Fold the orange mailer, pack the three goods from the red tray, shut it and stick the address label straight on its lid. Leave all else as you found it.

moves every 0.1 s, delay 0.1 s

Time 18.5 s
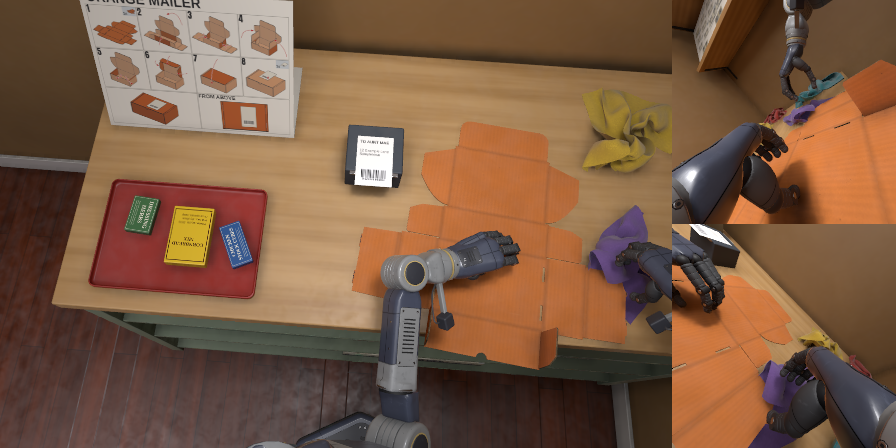C570 R642748313497600506482493598052t515513624i521580625m504580625r488581622l472583609e641725213 L580760322550585516419553475049t514484624i521420625m504419625r488419622l473417610e526753238

R525517518500501499500 Lt501505501
R519517513
R509515506 Lt501507501
R502513501
R499513500 Lt501508501
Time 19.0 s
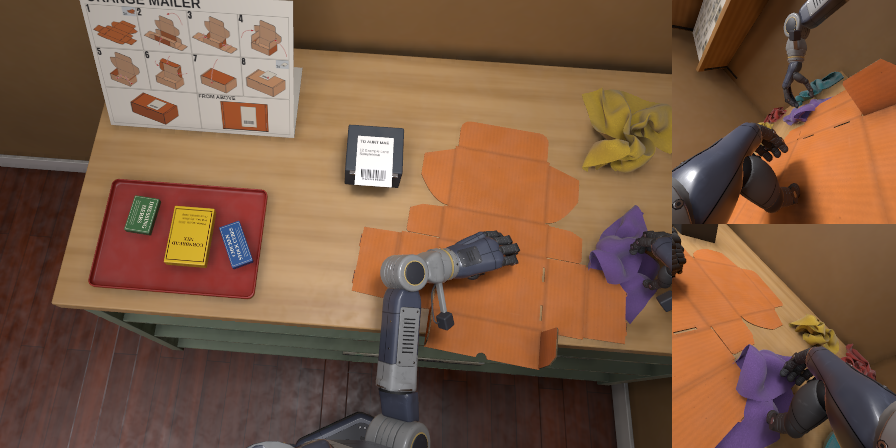C570 R653757321499600505485495599052t515513624i521580625m504580625r488581622l472583609e638723221 L580760322550585516418552475048t515483624i521420625m504419625r488419622l473417610e526753238

R499513500 Lt501509501
R499514500
R499510500 Lt501510501
R499504500 Lt501510501
Lt501511501
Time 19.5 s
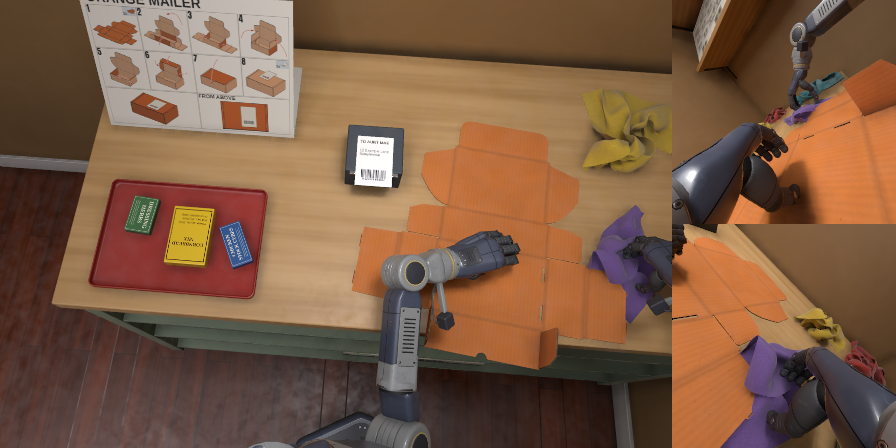C570 R653764321499600505485494599052t515513624i521580625m504580625r488581622l472583609e636726220 L580760322550585516419552475049t515484624i521420625m504419625r488419622l473417610e526753238

hold
Lt501511501
Lt502512500
Rt500505500i500495500m500495500r500495500l500496500
Lt502513500
Ri500495500m500495500r500495500l500496500
Rt500504500i500495500m500495500r500495500l500496500
